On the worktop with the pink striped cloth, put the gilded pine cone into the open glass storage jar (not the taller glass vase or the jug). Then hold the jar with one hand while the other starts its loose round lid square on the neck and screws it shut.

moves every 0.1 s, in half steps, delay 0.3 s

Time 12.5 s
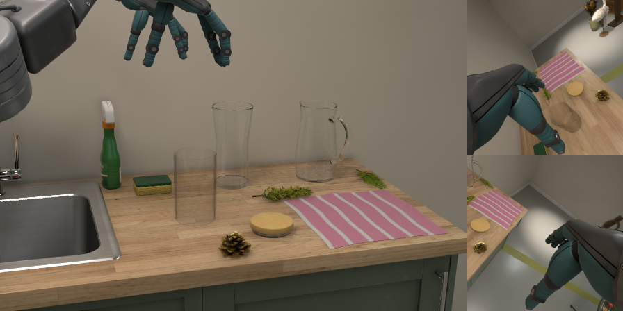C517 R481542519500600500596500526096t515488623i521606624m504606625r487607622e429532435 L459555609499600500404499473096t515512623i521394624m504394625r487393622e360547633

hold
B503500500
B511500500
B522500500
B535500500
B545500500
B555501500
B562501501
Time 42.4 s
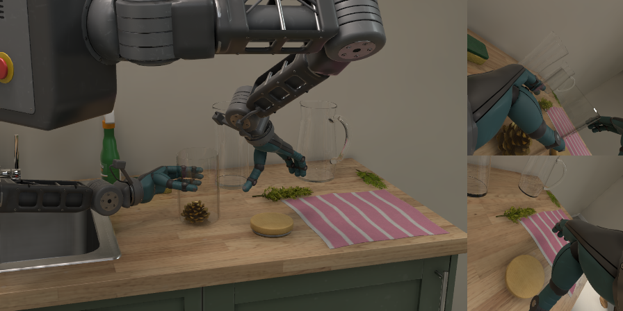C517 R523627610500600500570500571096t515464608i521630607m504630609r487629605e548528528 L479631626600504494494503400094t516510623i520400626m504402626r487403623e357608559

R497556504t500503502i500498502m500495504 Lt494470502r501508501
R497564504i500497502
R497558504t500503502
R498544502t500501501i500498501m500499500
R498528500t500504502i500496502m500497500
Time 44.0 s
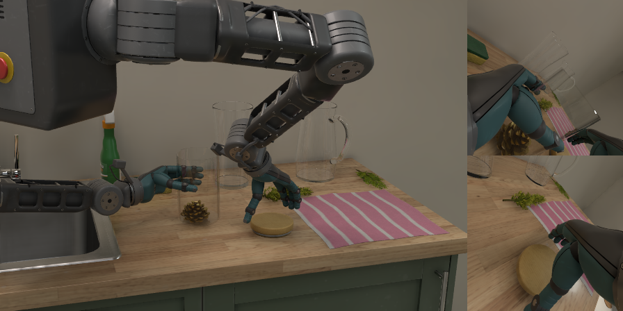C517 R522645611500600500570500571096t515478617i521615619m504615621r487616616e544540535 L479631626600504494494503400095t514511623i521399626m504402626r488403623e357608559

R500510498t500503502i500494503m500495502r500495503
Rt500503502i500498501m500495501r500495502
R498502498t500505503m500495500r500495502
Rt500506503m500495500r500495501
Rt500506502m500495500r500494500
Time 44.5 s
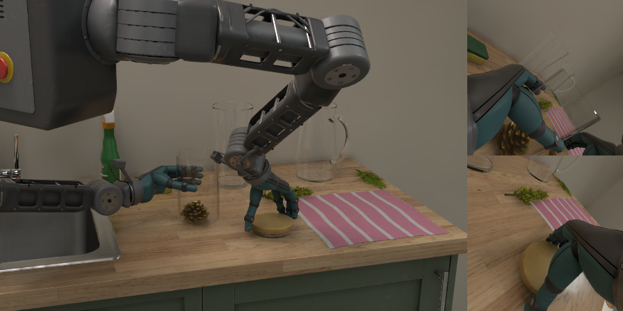C517 R522649611500600500570500571096t515482620i521606624m504606625r487609621e543541537 L479631627600504494494503400095t514511623i521399626m504402626r488403623e357608559

Rt500506502m500494500
Rt500501500m500499500r500495500
Rt500512503i500492503m500496501
Rt501527504i500484504m500492501
Rt501538503i499479504m500487500
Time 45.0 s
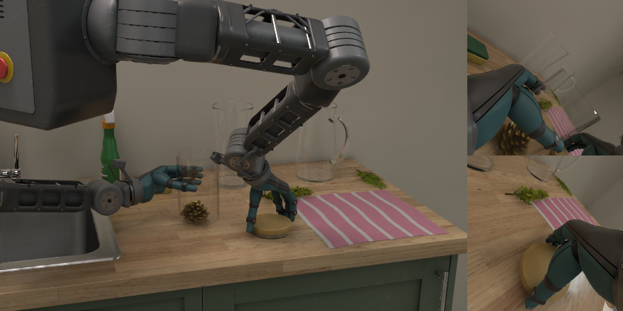C517 R522650611500600500570500571096t515488623i521607624m504600625r488601621e543541537 L479631627600504494494503400095t514511623i521399626m504402626r488403623e357608559

Ri499483503m500486500r500493501
Rt500538502i499480503m501481499
R500494500
R500484500t499538502
R498466500500498500500t499539502i499482502
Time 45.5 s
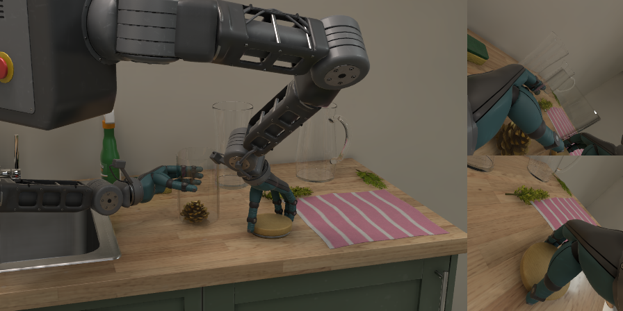C517 R522649611500600500570500571092t516493624i521599626m503600625r487598622e543541537 L479631627600504494494503400095t514511623i521399626m504402626r488403623e357608559

R494448501500496500500
R490426503500490500500e514470470
R486412504498486500500e517468460
R482400504498482500500e515456462
R479396507500478500500e512444470 Lt496471502
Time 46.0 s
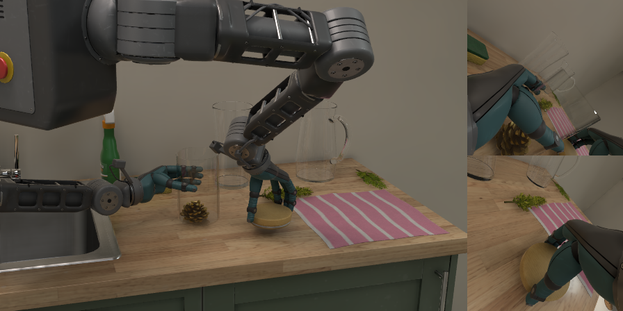C517 R521642611500600500569500573092t516492624i521597626m504600625r487597622e545538535 L479631627600504494494503400095t514511623i521399626m504402626r488403623e357608559

R475396509500478500500e509440473
R469402510500478500500t498539502i498484502r502495500e504446481
R459412511500478500500
R449426514500478500500
R436448520500478502500r501494501
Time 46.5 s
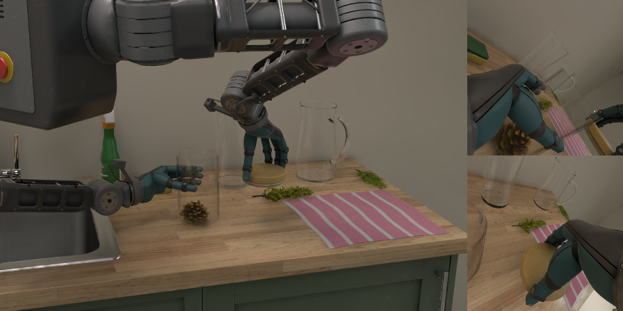C517 R515614613501600500554500584092t515492624i522598626m504600625r487597622e548524526 L479631627600504494494503400095t514511623i521399626m504402626r488403623e357608559

R422466524500480502500
R413486527498480500500
R407496528498480500500
R411506527500482500500e473498570
R419508526500484500500
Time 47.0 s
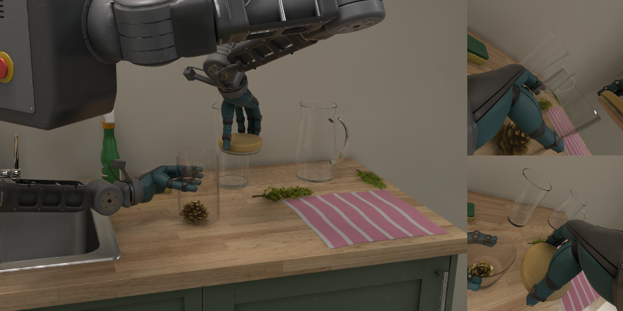C517 R499602619500600500538500593092t515492624i522598626m504600625r487597622e546518533 L479631626600504494494503400095t514511623i521399626m504402626r488403623e357608559

R434512520500488500500
R449512514500490502500
R469510508
R481506506
R490504503
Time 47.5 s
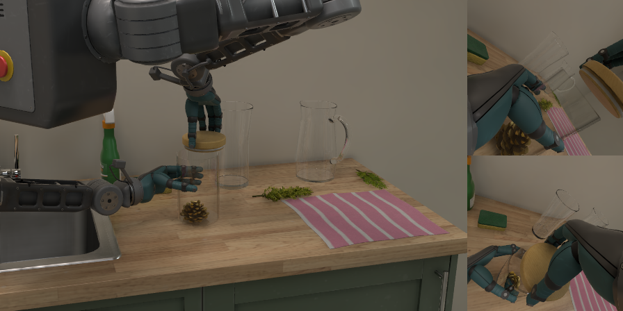C517 R480604625500600499526501597092t515492624i522598626m504600625r487597622e539519548 L479631627600504494494503400095t514511623i521399626m504402626r488403623e357607559

R496502501
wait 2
R500502500
R502504502
R502508504 Lt497471502i498511502
R505508505
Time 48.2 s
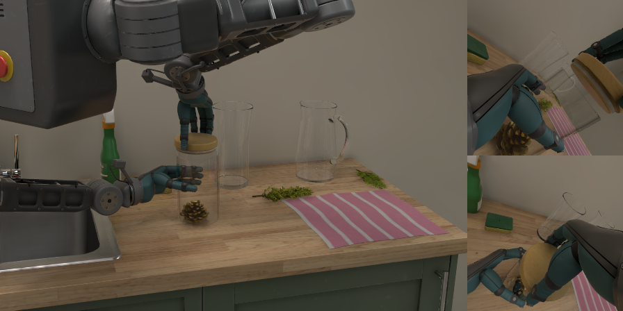C517 R478605626500600500525500597092t515492624i522598626m504600625r487597622e538520550 L479631627600504494494503400095t514511623i521399626m504402626r488403623e357607559

R502510504
R502510502t499538502i497485502m502482500
R500512500
R500510500
R498510498
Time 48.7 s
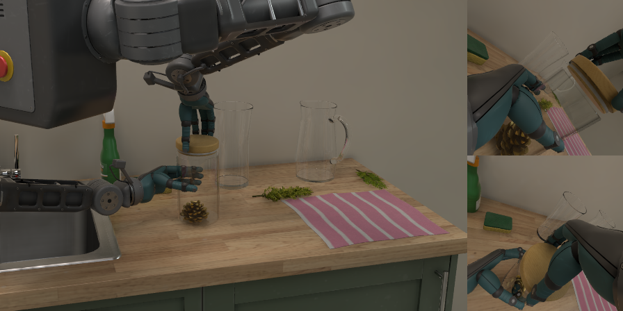C517 R479606627500600500525500597092t515492624i522598626m504600625r487597622e538521550 L479631626600504494494503400095t515511623i520399626m504402626r488403623e357607559

R498510498
R500508500
R500504500
hold
hold
